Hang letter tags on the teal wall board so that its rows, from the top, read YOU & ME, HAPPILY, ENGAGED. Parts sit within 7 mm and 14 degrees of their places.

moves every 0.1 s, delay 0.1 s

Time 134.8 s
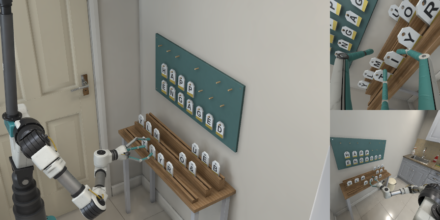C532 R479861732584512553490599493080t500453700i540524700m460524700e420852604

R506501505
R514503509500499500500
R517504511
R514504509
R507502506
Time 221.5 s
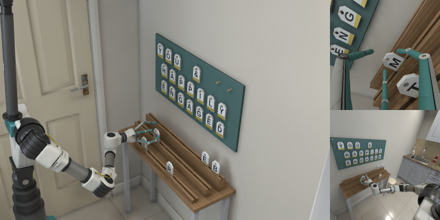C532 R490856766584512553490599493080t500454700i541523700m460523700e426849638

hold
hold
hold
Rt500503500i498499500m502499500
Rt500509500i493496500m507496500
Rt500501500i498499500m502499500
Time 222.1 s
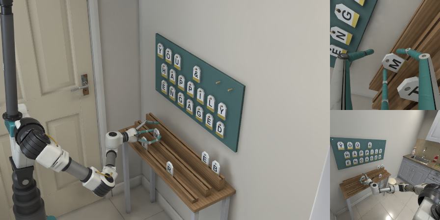C532 R491856766584513553489599493077t500456700i540523700m461523700e427848638

Rt500512497i484491497m516491497
Rt500503500i498499500m502499500
Rt500504500
Rt500509499i483492497m517492497
Rt500524494i466481490m534481490
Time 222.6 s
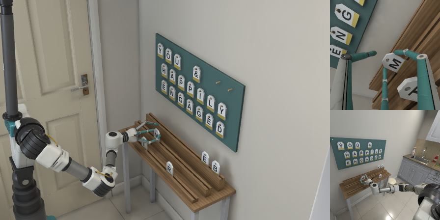C532 R491856766584513553489599493062t500464699i534519700m466519700e427848638

Rt500526492i462479487m538479487
Rt500488503i499506501m501506501
Rt500479505i500508501m499508501
Rt500479505i500509501m500509501
Rt500495501i497506500m503506500
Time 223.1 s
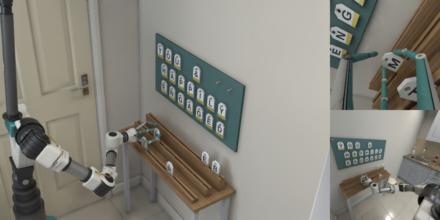C532 R491856766584513553489599493062t500463700i533517700m467517700e427848638

Rt500502500i496504500m504505500
hold
Ri496501500m505501500
Ri495500500m505500500
Ri495499500m506499499
R499498501i495499499m506498499
R499493501i494498499m507498499
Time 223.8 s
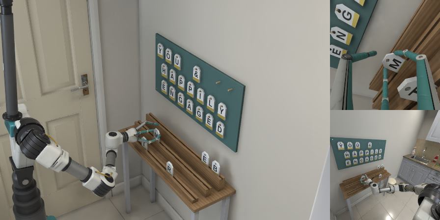C532 R491856766584513553489599493062t500464700i533520700m467520700e427848638

R499484501m507498499
R499470500i493498499
R499457500i493497499m508497498
R499444499m508496498
R501436498i492497498
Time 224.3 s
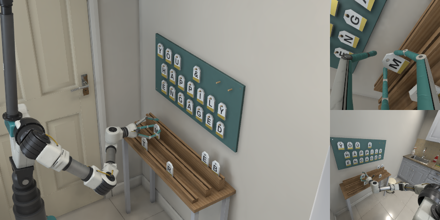C532 R491845766584513553489599493061t500464700i533519700m468519700e428846638

R505434493500500499500i491497498e519476499
R512435487i491497498m508498499e521473494
R519439480501500499500m509498499e521473487
R523443475501500499500i490498499
R528448469501500498500
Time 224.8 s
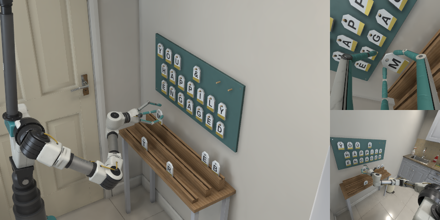C532 R498815760584512554490599494060t500464700i532517699m468518700e438834636

R531451466501500498500m510498499
R533454465502500497500i490498498m511498498
R534455465i489498498
R534456464502500497500
R534455464502500497500m512498498
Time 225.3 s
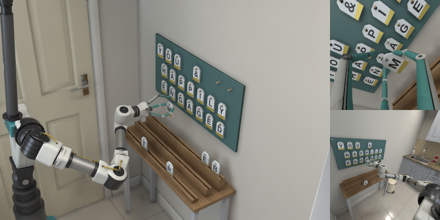C532 R511797746584508554493600495059t500464700i532517700m468518700e444826625

R534455464502500497500
R534455464501500497500i488498498
R534455463501501497500
R534455463m513498498
R534455464502500498500i487499498
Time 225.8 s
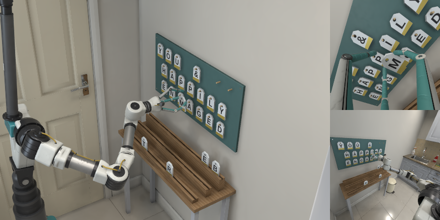C532 R527778730584504554497600498059t500464700i532517700m468518700e447814613

R534455464
R534455464501500498500m514498498
R534454464
R534455465i486498498
R535456466m515498498
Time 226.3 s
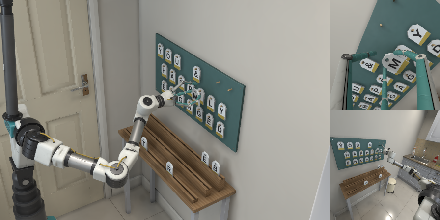C532 R543758714584501554499600499060t500464700i532518700m468518700e449802603

R537459470i486498497
R537463478
R533473490i485498497m516498497
R526483499
R515492503
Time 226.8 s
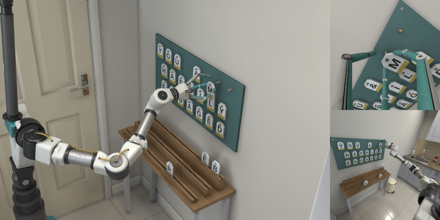C532 R560743704584501554499600499059t500464700i532518699m468518700e451789604

Ri484498497
Rm517497497
hold
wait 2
Ri483498497m518497496
R497498501
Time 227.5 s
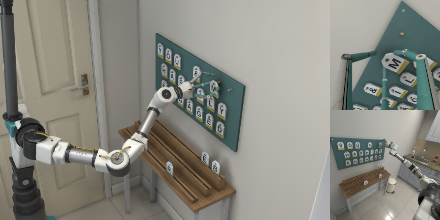C532 R562742704584501554499600499059t500464700i532518699m468518700e451788605

hold
Rm518497496
Ri482498497
R498499501
Rm519497497
Ri481497497
hold
Rt500499500i482498497m518498497
R500498502t500497500i484499497m516499497
R504498504m515499497
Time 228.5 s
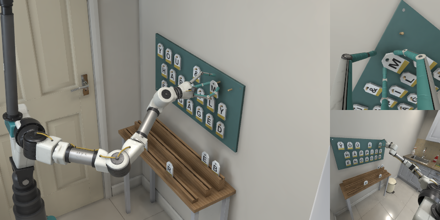C532 R562742705584501554499600499060t500464700i532518700m469518700e451788605

R509498507i484500497
R512498510i485499497m515499497
R512499509m515499497
R509499508m514499497
R505499505i486498497
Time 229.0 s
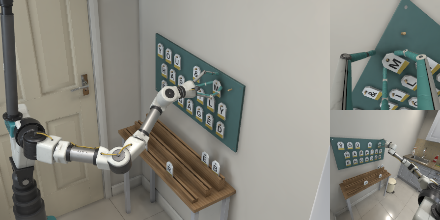C532 R567742708584501554499600499062t500462700i532520700m468519699e453787611

Rm514500497
Rm513500497
Ri487498497
hold
Rt500499500i488499497m513499498
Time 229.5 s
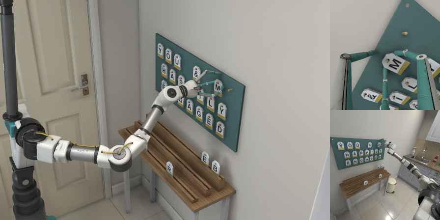C532 R568742708584501554499600499062t500462700i532519699m468520699e453787612

Rt500494500i494502498m507502499
Rt500492500i497504499m503504499
Ri498504500m502505500
Ri499504500m500505500
Ri501503500m499503500
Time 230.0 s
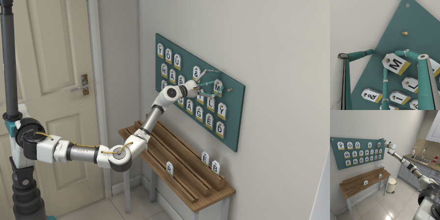C532 R568742708584501554500600499071t500454700i533522698m467523699e453787612

Ri502502500m498502500
R498498501i503501501m497501501
Ri505500501m495499501
Ri505499501m495498501
hold
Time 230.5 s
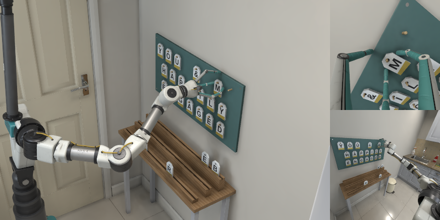C532 R568743709584501554499600499078t500454700i538524699m462524700e453787612

Rm498500500
hold
hold
R491498496
R484499491
R476500485
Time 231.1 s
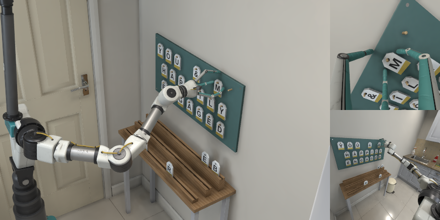C532 R567742708584501554499600499080t500454700i540523700m460524700e453787611

R473503483
R474515485
R478529488
R485546492
R490556494500500501500
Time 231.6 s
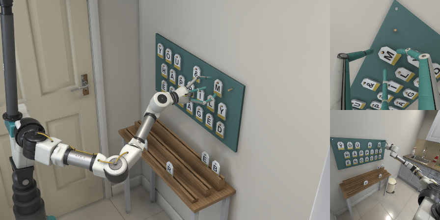C532 R557749701585501553499600499080t500454700i540523700m460524700e450792600

R493563496499499502500
R494564497e488535488
R495564497498500502500
R495565497498500503500
R495564498498500503500
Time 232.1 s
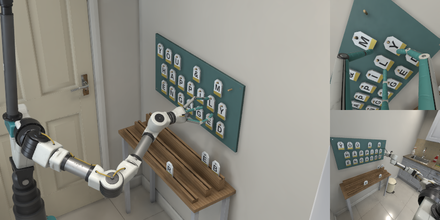C532 R555778699584504554497600498080t500454700i540523700m460524700e444806593

R495564497498500503500
R495565498498500503500
R496565498498500503500
R496564497498500503500
R496564497e483536504
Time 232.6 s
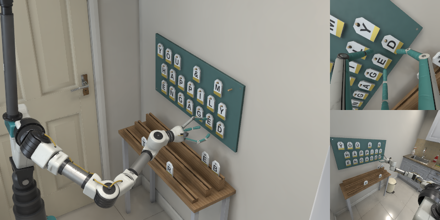C532 R554807698584510553492600495080t500454700i540523700m460524700e439819590

R496564498e480541508
R495565499500500501500e478544512
R497561499e478542515
R497554499500500500500e478539518
R498542499e482531517
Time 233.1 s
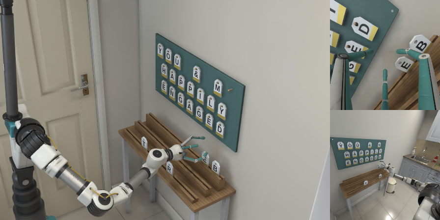C532 R553836697584512554489599494080t500454700i540523700m460524700e430835593

R498529500e486523514
R498515500e493513509
Re497506505
hold
hold
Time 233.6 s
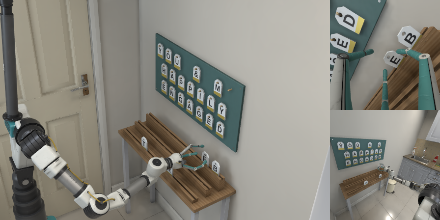C532 R552846697584512554490599494080t500454700i540523700m460524700e425844597

hold
hold
hold
R500497500
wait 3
R506500505
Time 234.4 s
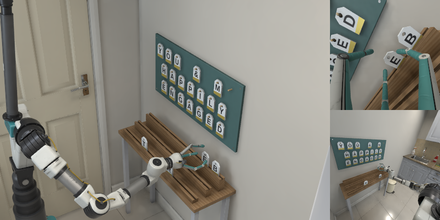C532 R553846697584512554490599494080t500454700i540523700m460524700e425844597

R513502509
R516504511
R512503509
R506501505
hold
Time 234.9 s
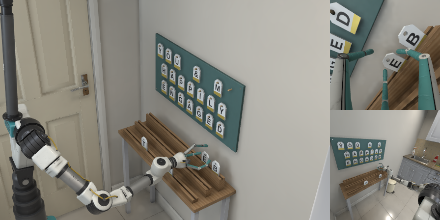C532 R558848700584512554490599494080t500454700i540523700m460524700e427845604

hold
R499498500
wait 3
Rt500506500i495497500m505497500
Rt500511500i490494500m509494500
Rt500506499i493495499m507495499
Rt500519496i476486494m524486494
